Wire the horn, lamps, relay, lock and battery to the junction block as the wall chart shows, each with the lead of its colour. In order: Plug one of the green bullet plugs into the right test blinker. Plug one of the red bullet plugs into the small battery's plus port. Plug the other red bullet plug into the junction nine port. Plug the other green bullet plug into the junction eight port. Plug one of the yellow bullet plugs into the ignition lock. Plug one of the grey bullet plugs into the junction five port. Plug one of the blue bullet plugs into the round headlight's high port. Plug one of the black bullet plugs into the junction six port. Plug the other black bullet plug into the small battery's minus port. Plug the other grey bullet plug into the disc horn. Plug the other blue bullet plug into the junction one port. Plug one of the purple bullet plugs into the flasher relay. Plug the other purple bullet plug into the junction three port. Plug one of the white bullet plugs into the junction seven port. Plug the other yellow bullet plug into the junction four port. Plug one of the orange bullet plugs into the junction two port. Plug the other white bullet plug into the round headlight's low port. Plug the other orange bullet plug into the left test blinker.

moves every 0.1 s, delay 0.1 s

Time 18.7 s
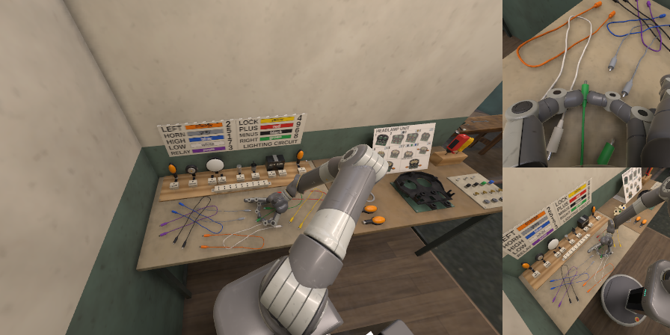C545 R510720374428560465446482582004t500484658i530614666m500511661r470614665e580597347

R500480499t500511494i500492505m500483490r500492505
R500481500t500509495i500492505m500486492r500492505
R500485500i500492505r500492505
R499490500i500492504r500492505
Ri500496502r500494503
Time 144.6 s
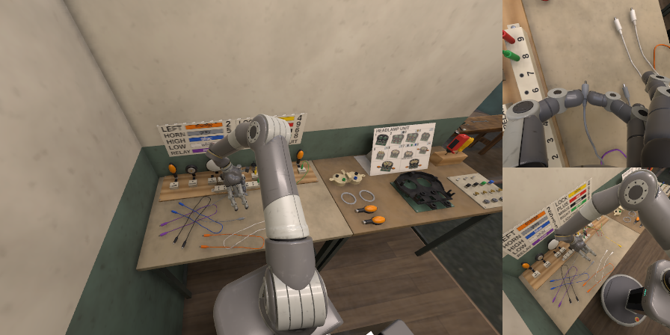C545 R489702404538591483482489402004t500484659i530594677m500511661r470594676e511578359

R498491531510512533500t500517489m500474482
R498492530512512533500
R498493529514511532500
R499497527515510528500
R499503522514508524500
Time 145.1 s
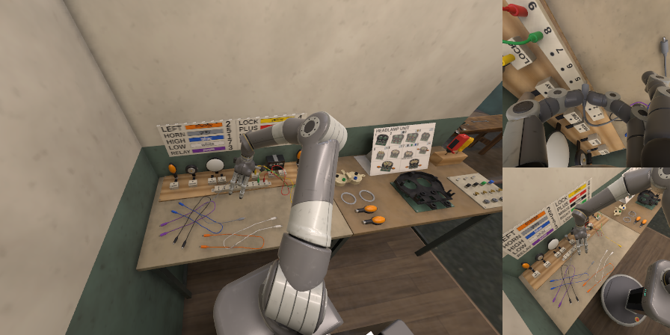C545 R486698421480598502465495406004t500484659i530594677m500511661r470594676e546575355

R498508514510505517500
R499511507506503510500
R500508502503501505500
Rt500516489m500475483
R500500499501500501500t500513491i500498501m500480487r500498501
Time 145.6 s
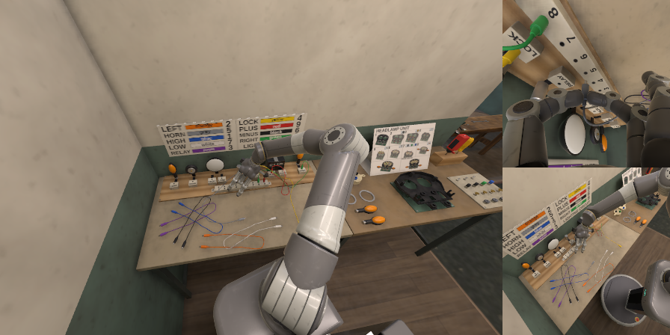C545 R486701427460590517459499409004t500484659i530594677m500511661r470594676e563582352

Rt500510494i500496501m500485491r500496502
Rt500509494i500498501m500486492r500498501
Ri500501500
Rr500502499
hold
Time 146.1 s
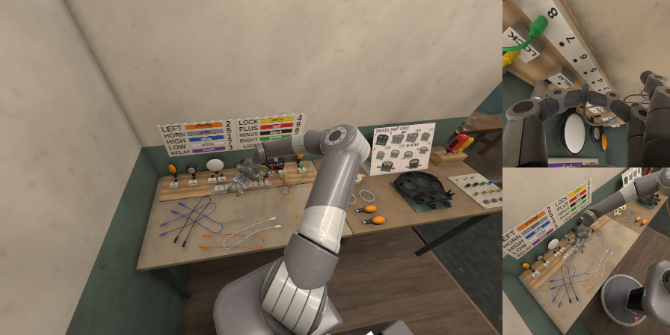C545 R486701427460590517459500409004t500484659i530593677m500511661r470592678e564582351

hold
hold
R500502500501500503500
R500504500503500507500
R501505500504500508500t500510494i500501499m500485491r500501499
R501505499504501508500
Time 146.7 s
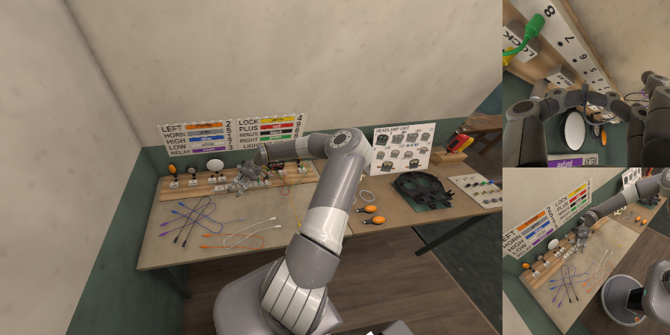C545 R486703427454587520459500409004t500484659i530594677m500511661r470594677e567585351

R500505499t500509495m500486492
R500505500500500502500
R500506500
R500508500
R500507500
